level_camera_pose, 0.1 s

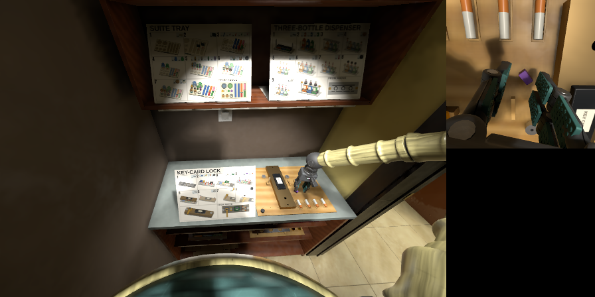R 476 778 540, 0 100 0, -97 0 23, 38. Base. Camera 844, 0 65 76, 100 0 0
R619694385500600500403500523038 B500500500

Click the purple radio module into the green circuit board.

R619695386500600500413500549038
